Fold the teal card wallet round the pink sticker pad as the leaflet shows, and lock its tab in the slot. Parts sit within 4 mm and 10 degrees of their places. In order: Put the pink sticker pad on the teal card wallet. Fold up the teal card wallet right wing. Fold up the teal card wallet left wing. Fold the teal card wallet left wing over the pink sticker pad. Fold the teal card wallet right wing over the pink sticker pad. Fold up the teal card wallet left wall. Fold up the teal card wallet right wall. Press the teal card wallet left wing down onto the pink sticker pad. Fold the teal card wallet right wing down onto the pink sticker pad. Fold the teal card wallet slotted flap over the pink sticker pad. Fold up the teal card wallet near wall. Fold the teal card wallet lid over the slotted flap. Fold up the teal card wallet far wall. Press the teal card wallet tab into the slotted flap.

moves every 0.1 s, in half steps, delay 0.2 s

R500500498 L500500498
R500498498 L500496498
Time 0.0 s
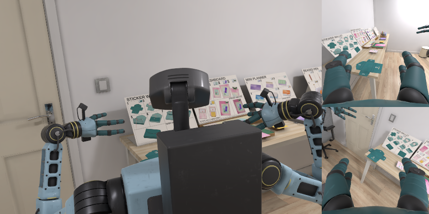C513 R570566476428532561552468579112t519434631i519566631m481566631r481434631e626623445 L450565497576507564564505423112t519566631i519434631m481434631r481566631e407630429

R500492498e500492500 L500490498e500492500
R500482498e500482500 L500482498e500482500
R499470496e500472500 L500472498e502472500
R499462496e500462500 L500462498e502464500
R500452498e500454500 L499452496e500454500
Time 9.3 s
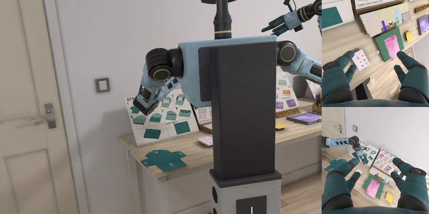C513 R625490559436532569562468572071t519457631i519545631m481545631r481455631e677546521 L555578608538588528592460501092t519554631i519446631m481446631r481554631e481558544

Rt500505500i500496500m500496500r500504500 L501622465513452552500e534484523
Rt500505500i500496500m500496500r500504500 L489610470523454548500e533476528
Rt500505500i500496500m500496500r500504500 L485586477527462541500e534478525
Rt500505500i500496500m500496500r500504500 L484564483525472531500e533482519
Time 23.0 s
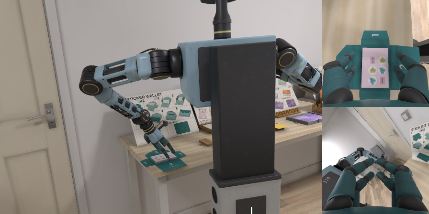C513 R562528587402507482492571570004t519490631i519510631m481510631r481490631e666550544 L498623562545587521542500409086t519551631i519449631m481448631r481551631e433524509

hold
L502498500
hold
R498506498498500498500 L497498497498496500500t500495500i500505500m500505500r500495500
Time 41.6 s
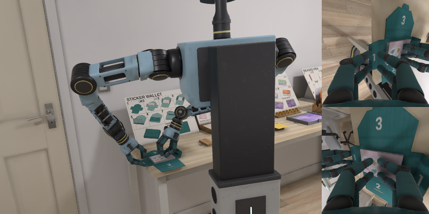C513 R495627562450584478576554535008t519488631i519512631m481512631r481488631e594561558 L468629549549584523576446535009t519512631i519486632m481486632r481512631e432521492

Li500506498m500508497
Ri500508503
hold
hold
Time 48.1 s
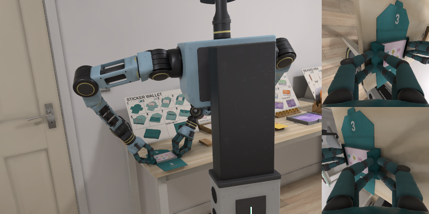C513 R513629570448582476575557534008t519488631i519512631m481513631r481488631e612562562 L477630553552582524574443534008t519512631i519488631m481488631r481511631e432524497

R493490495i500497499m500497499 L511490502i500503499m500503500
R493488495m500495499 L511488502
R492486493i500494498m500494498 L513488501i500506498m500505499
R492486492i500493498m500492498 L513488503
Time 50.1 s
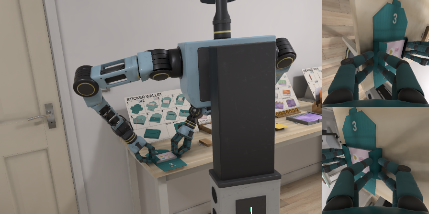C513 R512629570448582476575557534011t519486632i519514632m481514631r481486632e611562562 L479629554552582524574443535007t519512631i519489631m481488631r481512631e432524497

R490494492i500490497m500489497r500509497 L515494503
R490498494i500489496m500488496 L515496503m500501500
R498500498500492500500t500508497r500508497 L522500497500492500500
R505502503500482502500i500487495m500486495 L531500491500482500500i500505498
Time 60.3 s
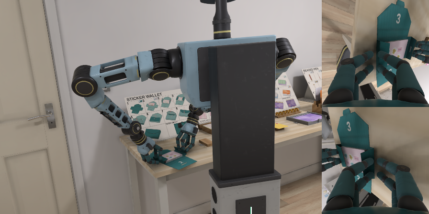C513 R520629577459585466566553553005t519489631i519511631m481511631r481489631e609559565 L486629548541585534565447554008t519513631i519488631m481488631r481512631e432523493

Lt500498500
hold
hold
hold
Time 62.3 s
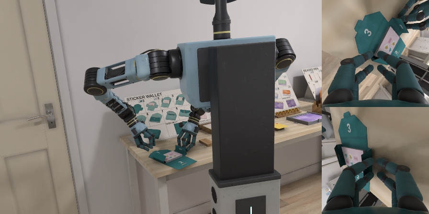C513 R522629579457583465564556553005t519489631i519511631m481511631r481489631e611559565 L480619567551583480578445470007t519512631i519488631m481488631r481512631e436527518

L546522514500558500500
L539520510500546502500
L525524503500528502500
L514530497
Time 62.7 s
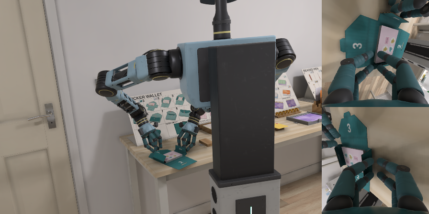C513 R522629579457583465564556553005t519489631i519511631m481511631r481489631e611559565 L487624570540584463561445443007t519512631i519488631m481488631r481512631e445532532

L507528494
L505522497
L503514497
L503508497
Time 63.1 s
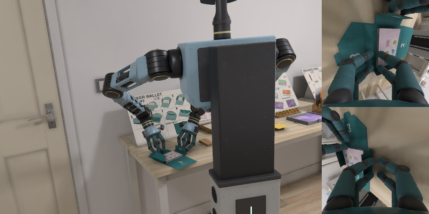C513 R522629579457583465564556553005t519489631i519511631m481511631r481489631e611559565 L490628571535584458554445436007t519512631i519488631m481488631r481512631e449536537

Li500498501m500498501
hold
Li500496501
Li500496502m500496502
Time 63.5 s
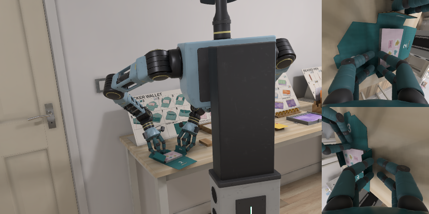C513 R522629579457583465564556553005t519489631i519511631m481511631r481489631e610559565 L490630571535584458554446435005t519512631i519491630m481491630r481512631e450536537

Li500495502m500495502
hold
R499500494497500503500 Li500494502m500494502
R493504487493500508500
R488506482493500508500 Li500493503m500493503
R486504483495500507500 Li500493503
R486502483t500499500 Li500492503m500493503
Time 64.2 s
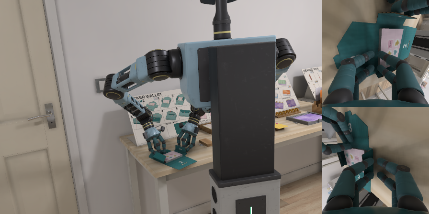C513 R521629578455581463563558552005t519489631i519511631m481511631r481489631e610560564 L490630570534584458554446435005t519512631i519490630m481490630r481512631e450536537

R489502486 Lm500493503
R489500488 Li500492503m500492503
R492496492 Li500491503
R494492493t500499500
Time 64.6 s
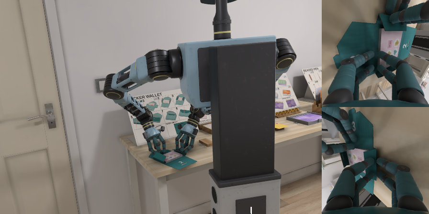C513 R518630575453580462562560551005t519489631i519511631m481511631r481489631e609561563 L490630570534584458554446435006t519512631i519490631m481490631r481512631e450536537

R494490493 Lm500491503
R494490493 Li500490503
R492492492i500500501
R492492492 Lm500490503
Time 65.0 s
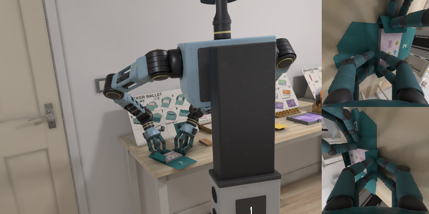C513 R517629574453580462562560551006t519489631i519511631m481511631r481489631e608561563 L490630570534584458554446435006t519512631i519490631m481490631r481512631e450536537

R492494490 Li500489503
R492496492 Lm500490503
Rm500499499
Li500489503m500490503
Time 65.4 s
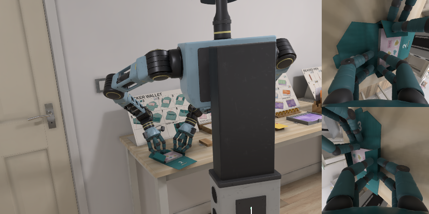C513 R516627573453580462562560551007t519488631i519512632m481512631r481489631e608560563 L491630570534584458554446435006t519512631i519489631m481489631r481512631e450536537

Lm500489503
hold
Ri500499499 Li500488503
Rm500499500
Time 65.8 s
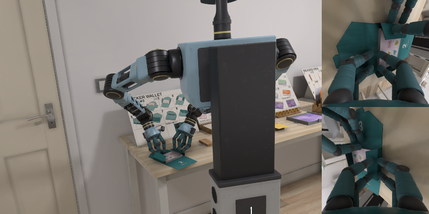C513 R515627572453580462562560551007t519488631i519511632m481511631r481489631e607560563 L491630570534584458554446435006t519512631i519489631m481489631r481512631e450536537

R497500497 Lm500489503
R494502493
R492502492
R492502490
R492500492 Li500488503m500489503
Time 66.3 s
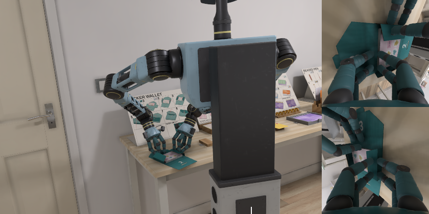C513 R514628572453580462562560551006t519488631i519511631m481511631r481489631e607560563 L491630570534584458554446435007t519512631i519489631m481489631r481512631e450536537

Lm500488503
R502498500i500499500
R510496506 Li500487504
R519490514
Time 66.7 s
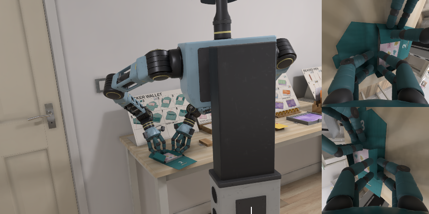C513 R513628571453580462562560551006t519488631i519511631m481512631r481489631e606561563 L491630570534584458554446435007t519512631i519489631m481489631r481512631e450536537

R524482517
R525470519 L502506500500500500500
R522462518i500501500m500501500
R515468513
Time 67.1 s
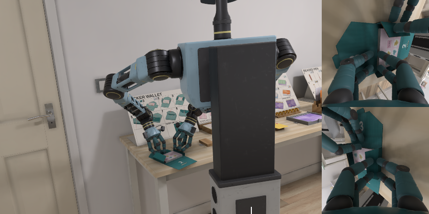C513 R516626573453580462562560551006t519488631i519510631m481511631r481489631e608560564 L491630570535584458554446435007t519512631i519488631m481488631r481512631e450536537

Lm500488504
Li500487504
R502498500
hold
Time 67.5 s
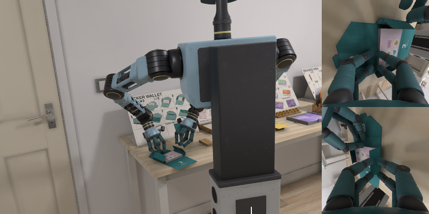C513 R518621575453580462562560551007t519488631i519511631m481511631r481489631e612558566 L491630570535584458554445435007t519512631i519488631m481488631r481512631e450536537

L502506498
R505498493506494499500t500496500i500504500m500504500r500495500 L502500498t500503500i500484503m500485503r500502500
R510494481516482499500 L503490497i500483503m500484503
R516490470530470498500i500504500 L503484497t500502500i500483503m500484503
R520486459540460495500 L502484500
R525484454546454494500 L502486500m500491501
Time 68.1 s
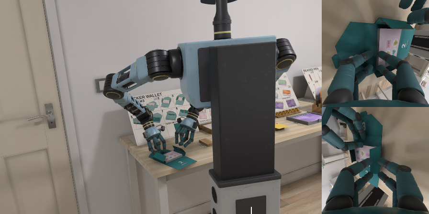C513 R519621574455581463560558555012t519486631i519514631m481514631r481486631e613558566 L491629570535584458553445435012t519514631i519485632m481485632r481513631e449536537

R526484449548452494500 L500486502i500495501m500496500
R528484449548450496500 L501486506i500501500m500502499
R525484447548450496500 L500486508i500508498m500510498
R523490446548450494500 L500488510i500511498m500511498
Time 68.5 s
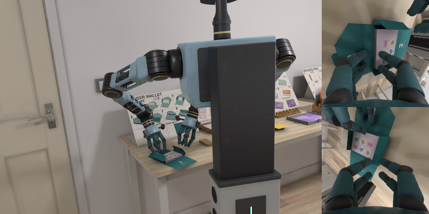C513 R523619568465590475545540580015t519485631i519516631m481515631r481484631e616555569 L491627570535584458554446435025t519514631i519473634m481474634r481514631e448535536

R517496447548450494500 L499492513i500510498
R508504445548450494500 L497494515
R500510445546450496500 L497496515i500503499
R496516444548450496500 L497498513
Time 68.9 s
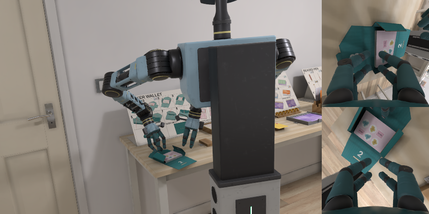C513 R527617559473596493519512597015t519484631i519516631m481516631r481484631e617551571 L491625572535584458554446435016t519514631i519482632m481483632r481514631e449534537

R494518444548450496500e451504490 L497498513
R493520442548450494500 L497500513
R493520442548450494500 L497502513
R494522444548450496500 L497504513
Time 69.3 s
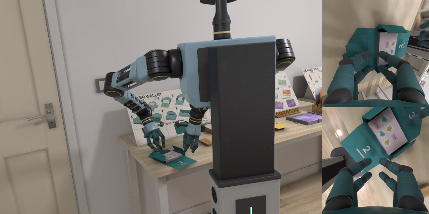C513 R526619551475596513490484598015t519484631i519516631m481516631r481484631e610551571 L490624575535584458553445436013t519514631i519485631m481485631r481514631e450534538

R494522444548450496500 L499506513
R495520448544456496500 L499506513
R495516456538462498500 L500504510
R498510470528474498500 L499502506
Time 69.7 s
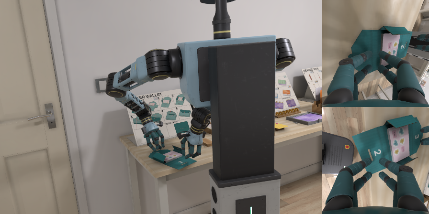C513 R525623542471590531462459583015t519484631i519516631m481516631r481484631e599551568 L489625578535584458553445436013t519514631i519485631m481485631r481514631e452535540

R500506482516484499500
R502502491
R502500498
hold
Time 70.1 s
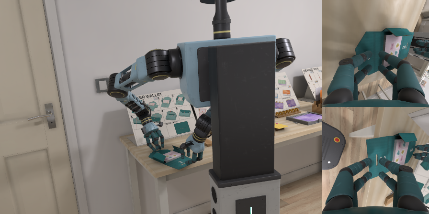C513 R524625536466584542447446565015t519484631i519516631m481516631r481484631e592552564 L488626579535584458554445436013t519514631i519485631m481485631r481514631e453536541

hold
R500508500 L500510498
R498518500 L498520498
R498522500 L498522498
R498520500 L498518500
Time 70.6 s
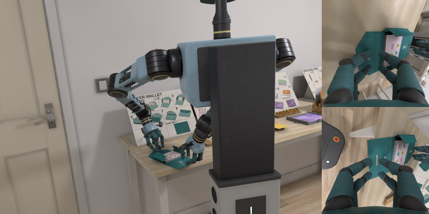C513 R523626536465584542447445565015t519484631i519516631m481516631r481484631e592552564 L488626579535584458554446435013t519514631i519485631m481485631r481514631e453536541

R498514502
R497508505 L502506500
R495500507 L503504497
R495496507 L503504497
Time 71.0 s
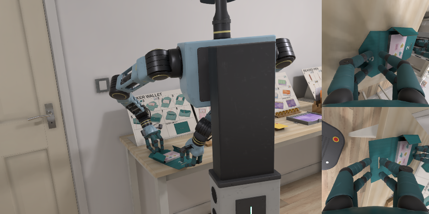C513 R523629537465584542447445565015t519484631i519516631m481516631r481484631e591553563 L487629579535584458554445436011t519514631i519487631m481487631r481514631e455538542

R495494507 Li500497501m500497501
R495494507
R495494507r500501500 Li500496501m500496501
R497494505r500502500 Li500495502
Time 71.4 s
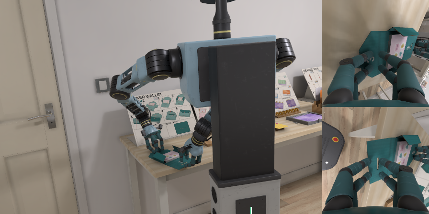C513 R522629538465584542447446565016t519483631i519516631m481516631r481483631e591553563 L488630580535584458554446435010t519514631i519488630m481488630r481514631e455538542

R499496504500500500500 Lm500495502
Rt500503499r500503500 Li500495502
Li500494502m500495502
Rt500504499r500504499 Lm500494502
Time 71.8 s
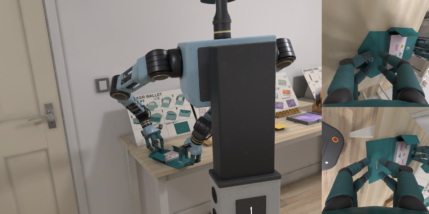C513 R521628538466584542447446565017t519482631i519516631m481516631r481482631e591552564 L488630580535584458554446435010t519514631i519488630m481488630r481514631e455538542

Rr500504499 Li500494502
hold
R498496502t500504499r500505499 Li500493502
R499492504 Li500493503m500493503
R497484507
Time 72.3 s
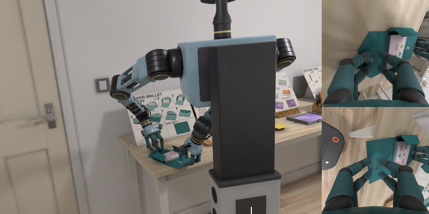C513 R522628538466584541446446565017t519483631i519516631m481516631r481483632e591552564 L488629580535584458554446435011t519514631i519487630m481487630r481514631e455538542

R496474509t500504499
R492466512 Li500493502
R487458517r500505499 Li500493502m500493502
R483458524
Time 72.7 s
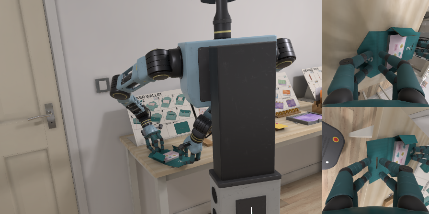C513 R521626538466584541446446565016t519484631i519516631m481516631r481483632e591551565 L488629580535584458554446435012t519514631i519486631m481486631r481514631e455538542

R478458529r500505498 Li500493502
R473462537
R468466542e500484510
R465474545
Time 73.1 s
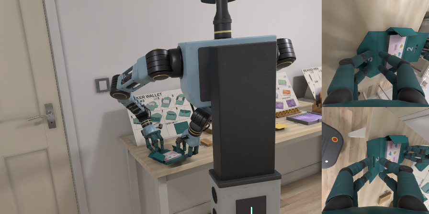C513 R519619541466585541446447565015t519485631i519516631m481516631r481484631e591547567 L488629580534584458554446435012t519514631i519486631m481486631r481514631e455538542

R465484547r500501500
R465492547t499497501r500498501
R467498544t499495502r500497501
R468504542t500494503r500497501
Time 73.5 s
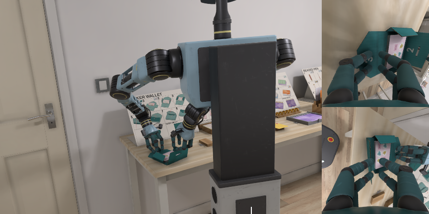C513 R514613548466584541446446565010t519490629i519516631m481516631r481488630e591544569 L488629580534584458554446435012t519514631i519486631m481486631r481514631e455538542

R470508541t500493503
R472514539t500492503
R475522534t500491503 Li500492502
R479530527t500491502
